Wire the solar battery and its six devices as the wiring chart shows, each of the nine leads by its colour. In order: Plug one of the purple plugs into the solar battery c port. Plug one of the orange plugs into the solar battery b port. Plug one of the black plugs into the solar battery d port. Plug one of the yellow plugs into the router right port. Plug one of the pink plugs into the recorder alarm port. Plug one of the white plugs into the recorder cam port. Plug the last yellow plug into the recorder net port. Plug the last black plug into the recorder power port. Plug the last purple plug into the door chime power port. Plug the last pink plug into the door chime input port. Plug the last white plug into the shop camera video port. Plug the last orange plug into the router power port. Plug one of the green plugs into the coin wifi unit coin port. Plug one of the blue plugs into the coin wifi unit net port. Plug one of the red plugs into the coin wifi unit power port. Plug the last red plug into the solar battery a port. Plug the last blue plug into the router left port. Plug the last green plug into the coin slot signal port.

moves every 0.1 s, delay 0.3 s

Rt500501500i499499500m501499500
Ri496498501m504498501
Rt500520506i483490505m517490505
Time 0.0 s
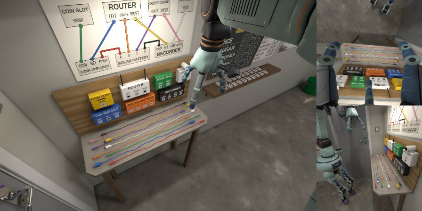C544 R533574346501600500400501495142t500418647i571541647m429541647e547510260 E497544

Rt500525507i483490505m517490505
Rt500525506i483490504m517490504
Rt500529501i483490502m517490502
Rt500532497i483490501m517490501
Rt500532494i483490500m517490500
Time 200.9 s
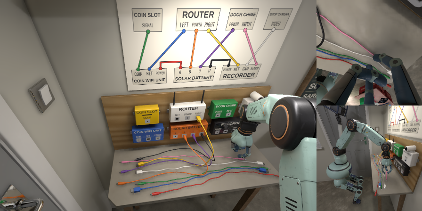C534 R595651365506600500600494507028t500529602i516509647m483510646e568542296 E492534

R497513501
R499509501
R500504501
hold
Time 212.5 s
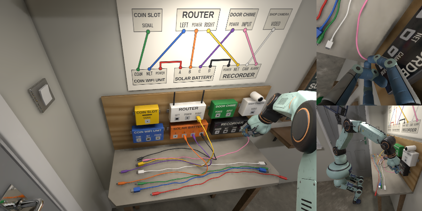C534 R614635382496596529486471595012t500528600i508500644m494499643e578543294 E492534

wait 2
R500499502
R500499504
R499500506
R499500508
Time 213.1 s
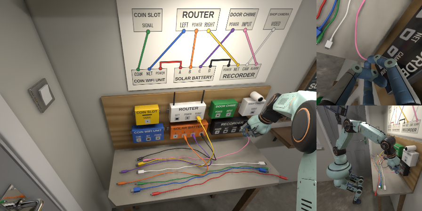C534 R614635382496596529486470595011t500527600i507500644m494499643e578543294 E492534

R499499508
R499499509
R499500509
R499500510
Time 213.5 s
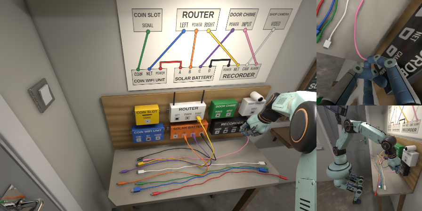C534 R614635384496596529486471595012t500527600i507499643m494498643e578544295 E492534

R498500511
R498500510
hold
hold
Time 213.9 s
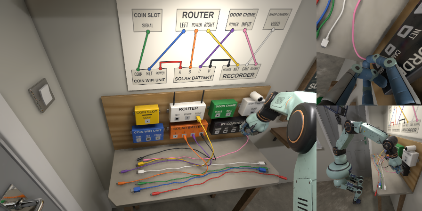C534 R614635386496596529487471595013t500528600i508496642m494494642e578546296 E492534

hold
R499499501
R500499496
R501499493
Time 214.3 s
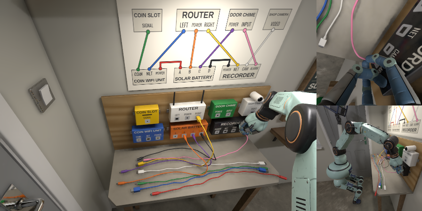C534 R614635387496596529486471595014t500527600i508495642m494493641e578547297 E492534

R501499492
R501499495
Rt500501501i488497494m510500495
Rt500501502i485495492m514498492
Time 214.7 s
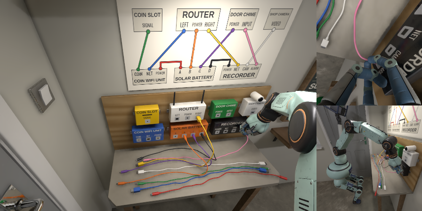C534 R614635384496595530486470594011t500528600i507501644m494500644e578545295 E492534

R500499499i484495490m517497489
Ri501503498m500504498
Rt500499498i506506499m495507499
R500499499m495507500
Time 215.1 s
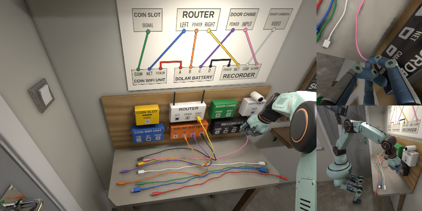C534 R614635384496595530486470594013t500528602i507503645m494502645e578544294 E492534

Ri507505499m493505500
Ri507503501m491503502
Ri504501502m494501502
Rt500500501i502500503m497500503
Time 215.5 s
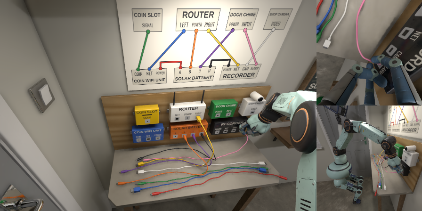C534 R614635383496595530487470594021t500528600i512508644m490508644e578543294 E492534

Rt500501501
Rt500501502i499499501
Rm501500500
Rt500500501
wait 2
R501492496
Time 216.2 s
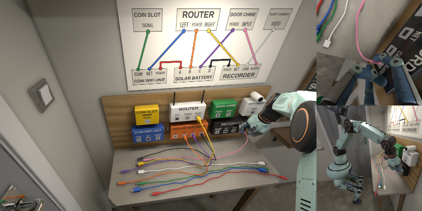C534 R614635383496595530487470594028t500528602i517509646m483510647e578543294 E492534

R501484492
R503483488499505500500
R505487486498511500500
R506493486497515500500
R506498487497517501500
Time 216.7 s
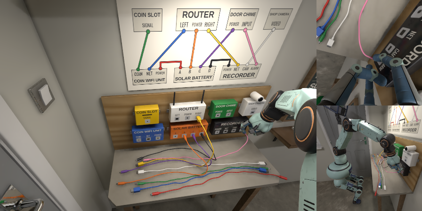C534 R615631381497595530488470595028t500528602i516509646m483510647e577541292 E492534

R506501489497518501500
R507502489496518500500
R507501489496517500500
R507501488497517501500
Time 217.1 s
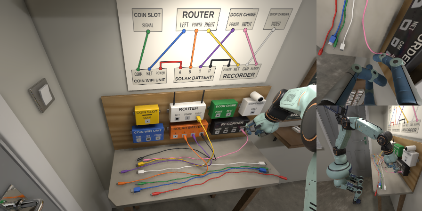C534 R618628375502596526510474596028t500528602i516509646m483510647e575537289 E492534

R507502488497518501500
R506502488497518501500
R506503489497518502500
R506505490497518502500
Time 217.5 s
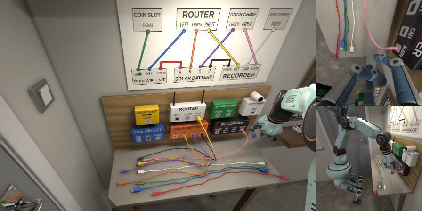C534 R621629370508598520536478591028t500528602i516509646m483510647e575536288 E492534

R506507492498518502500
R505509493498518502500
R504510494497518502500
R504511495497518502500
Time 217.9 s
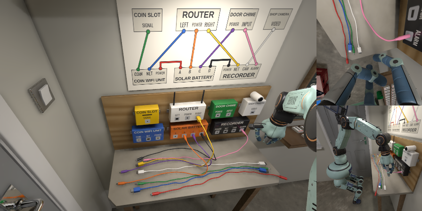C534 R624631365510599514560483578028t500528602i516509646m483510647e576536288 E492534

R504511495498518502500
R504512495498518502500
R504511495499518503500
R504511495499518503500
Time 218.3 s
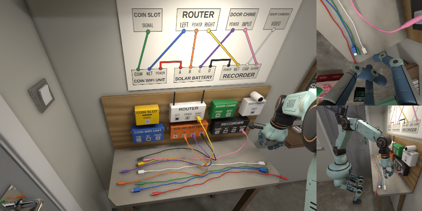C534 R626635362510599507580488559028t500528602i516509646m483510647e577539289 E492534

R504511494499517503500
R504510495499516502500
R503508496499513502500
R502506498500508501500
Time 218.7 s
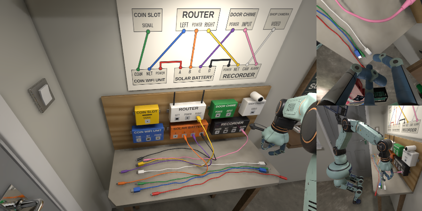C534 R627640360507600503593492536028t500528602i516509646m483510647e580542291 E492534

R501503499500504500500
hold
hold
hold
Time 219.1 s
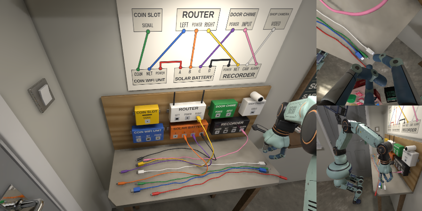C534 R628643358505600501598495520028t500528602i516509646m483510647e582544292 E492534

R497506500
R493513499
R490519498500500501500
R488523498
R489524499
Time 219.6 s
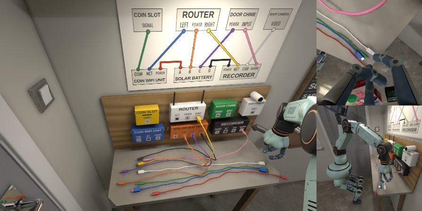C534 R628644358505600501598494519028t500528602i516509646m483510647e582544293 E492534

R492521501
R495518502
R498514503
R502510501
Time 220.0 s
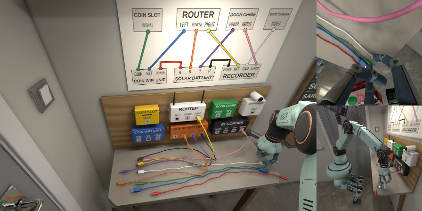C534 R623653358505600501598495519028t500528602i516509646m483510647e581546295 E492534

R504505499
R503502499
R501501499
hold
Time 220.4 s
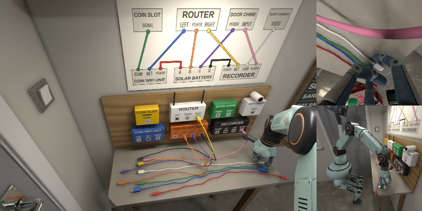C534 R622660358505600501598495519028t500528602i516509646m483510647e582549297 E492534

Ri500501500m499500501
Rm498500501
R501499500i500502501m497501502
R501498501i500501501m496501502
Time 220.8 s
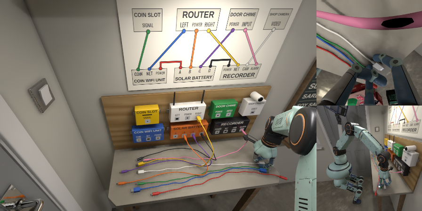C534 R623660358505600501598495519027t500528602i517509646m484509646e582549297 E492534

R501499501i500499500m496501501
R501501500m500500499
Rm502500499
Rm504500498
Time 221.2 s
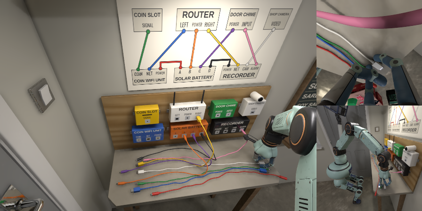C534 R623660358505600501598495519030t500528602i517511647m482510648e582549297 E492534

Rm503500499
Rm501499500
R499500500
Rm499500500
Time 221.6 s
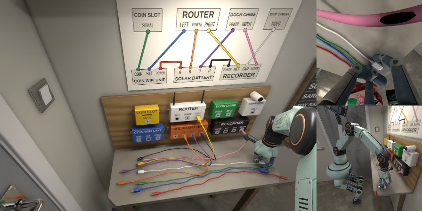C534 R624660358505600501598495519028t500528602i517509647m484510646e582549297 E492534

hold
hold
hold
Ri494497500m506496500
Ri489494497m510494498
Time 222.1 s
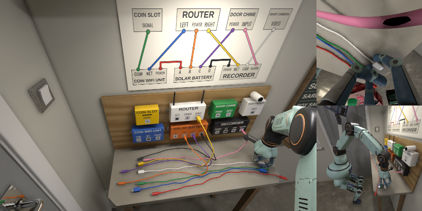C534 R623660358505600501598495519028t500528602i517509647m484510646e582549297 E492534

Ri489494496m511494497
Ri489494495m511494495
Ri492496496
Ri488494494m512494493
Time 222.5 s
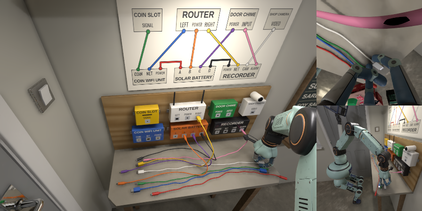C534 R623660358505600501598495519021t500528602i512507646m488507646e582549297 E492534

Rt500500498i487495493m514495492
Ri485497492m516497492
Ri482499489m518500490
Ri481501489m519502489
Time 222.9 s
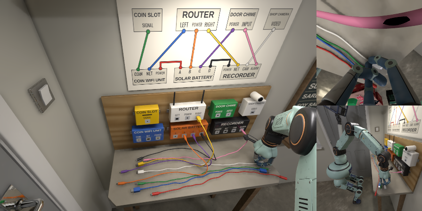C534 R623660358505600501598495519012t500528602i507501644m493501644e582549297 E492534

Ri480502489m520502489
hold
hold
hold
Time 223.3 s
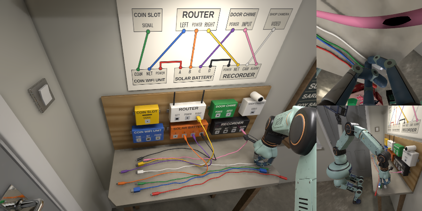C534 R623660358505600501598495519011t500528600i506501644m494501644e582549297 E492534

R500491498
R500482495500499500500
R499475495500495500500
R498473496500491500500
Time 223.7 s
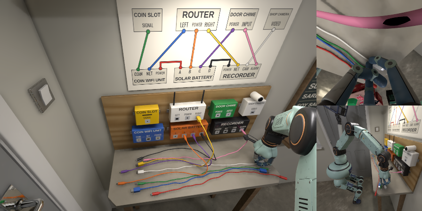C534 R623660358504600501598495519012t500528600i506503645m494503645e582549297 E492534

R496477499500486500500
R494482501500483500500
R494486504500482500500
R494486505500482501500
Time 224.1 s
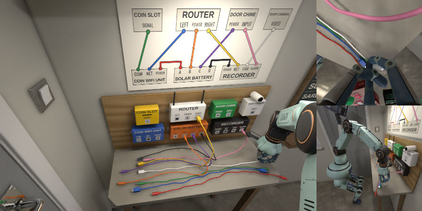C534 R623651356505600502596495526012t500528600i506503645m494503645e580543293 E492534

R494486505500482501500
R494486505500482500500
R494486503500482500500
R495486502500482500500
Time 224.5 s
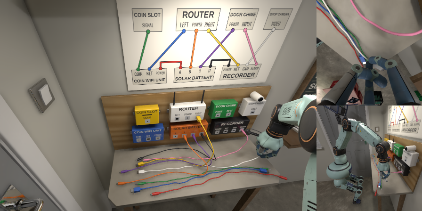C534 R620643358504600503586495551012t500528600i506503645m494503645e578540291 E492534

R495489500500483501500
R493490499500482501500
R492492499500482500500
R491494499500482500500
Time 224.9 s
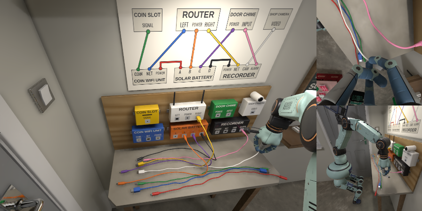C534 R618637359503600504569495572012t500528600i506503645m494503645e576538289 E492534

R491497499500482500500
R490498500500482500500
R490499501500482501500
R490499502500482501500
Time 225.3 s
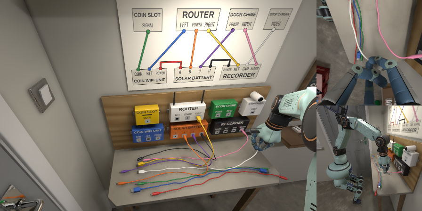C534 R615634359501600504547496588012t500528600i506503645m494503645e574536288 E492534

R490499504500482500500
R489499506499482500500
R489499510499482500500
R489500514500483500500
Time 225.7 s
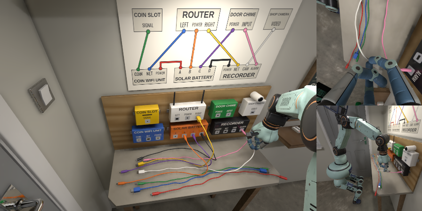C534 R610633359499600504521496598012t500528600i506503645m494503645e573535287 E492534

R489500523500486500500
R490501531500489501500
R493502530500494501500
R496502523501498500500
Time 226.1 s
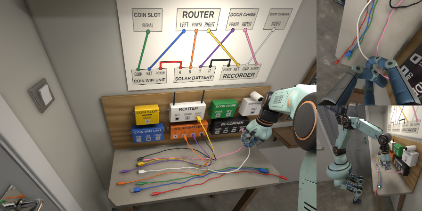C534 R605633363498600503494497600012t500528600i506503645m494503645e571536289 E492534

R498501512
hold
hold
hold
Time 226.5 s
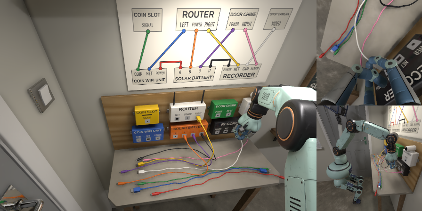C534 R602633375497600503483497598012t500528600i506503645m494504645e572544297 E492534

R501502502500501498500
R501504505500502497500
R500506506500502496500
R500506505500502496500
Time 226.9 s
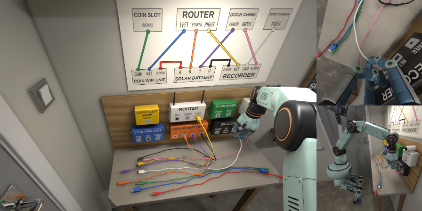C534 R602633376497600504483496598012t500528600i506503645m494504645e572545297 E492534

R501505505
R502503504
R502502502
hold
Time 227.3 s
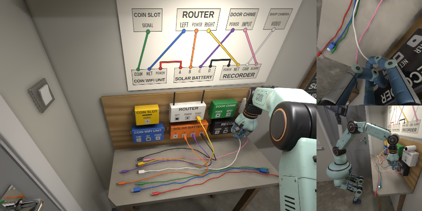C534 R602636378503600503486497599012t500528600i506503645m494504645e571546299 E492534

hold
hold
R500501501
R500502503
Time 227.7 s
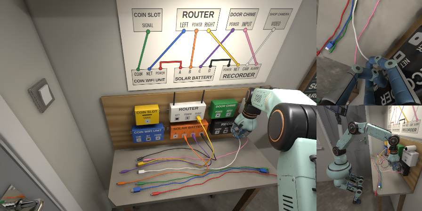C534 R603637379503600503486497599012t500528600i506503645m494504645e572548300 E492534

R500501503
R500500503
hold
R499500503
hold
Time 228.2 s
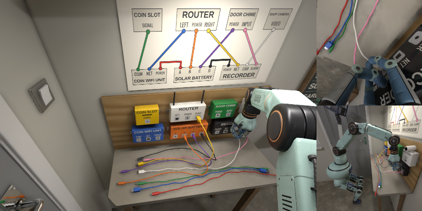C534 R603637380503600503486497599012t500528600i506503645m494503645e572549300 E492534

hold
hold
hold
hold
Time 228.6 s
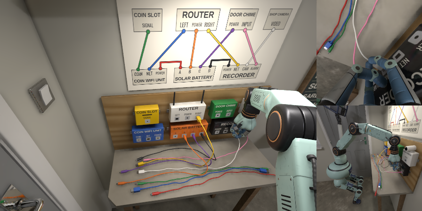C534 R603637381503600503486497599011t500528600i506503645m494503644e572549301 E492534

R500498503504500500500
R500497503507500501500
R499496502510500501500
R500495502513500501500i493499496m507499496
R499495502515500502500t500500501i489499493m512498493
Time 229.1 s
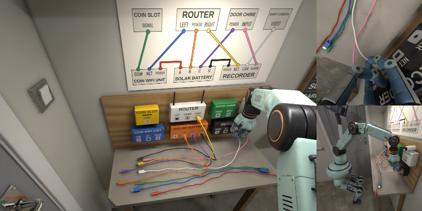C534 R603637381503600507486494599011t500528600i506501644m494502644e572548300 E492534

R500495502514499502500t500500502i484501491m516499491
R500497501509499501500i481502489m520502489
R500498501
Rt500500498
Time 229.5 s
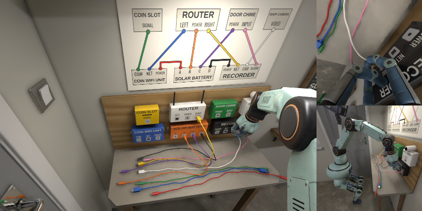C534 R602636381500597524486476596012t500528601i507498643m493498643e571541294 E492534

hold
hold
R499499505
R499499507
hold
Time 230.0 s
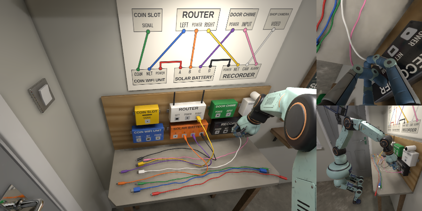C534 R603635381500596529486471595012t500528601i507498643m493498643e570538292 E492534

hold
hold
hold
R500499504500500506500
